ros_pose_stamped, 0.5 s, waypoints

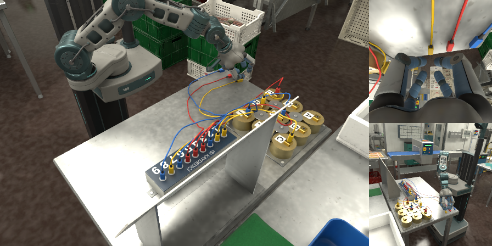R 436 385 58, 16 58 -80, -53 73 43, 32, tips 0 -25 157, 25 0 157, 0 25 158, -25 0 158. Base. Camera 1009 -427 717, -53 46 -71, 66 75 -1
pose: {position: {x: 0.4358, y: 0.3855, z: 0.0579}, orientation: {x: -0.242, y: 0.917, z: 0.274, w: 0.159}}
gripper: {position: 0.0316}
thumb: {thumb_x: 0.0000, thumb_y: -0.0253, thumb_z: 0.1573}
index: {index_x: 0.0246, index_y: 0.0000, index_z: 0.1570}
middle: {middle_x: 0.0000, middle_y: 0.0253, middle_z: 0.1578}
ring: {ring_x: -0.0250, ring_y: 0.0000, ring_z: 0.1577}
base: {forward: 0.0000, left: 0.0000, turn_left: 0.000}

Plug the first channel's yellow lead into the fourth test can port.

pose: {position: {x: 0.4333, y: 0.3810, z: 0.0251}, orientation: {x: -0.227, y: 0.921, z: 0.273, w: 0.163}}
gripper: {position: 0.0315}
thumb: {thumb_x: 0.0000, thumb_y: -0.0257, thumb_z: 0.1573}
index: {index_x: 0.0246, index_y: 0.0000, index_z: 0.1571}
ring: {ring_x: -0.0252, ring_y: 0.0000, ring_z: 0.1577}
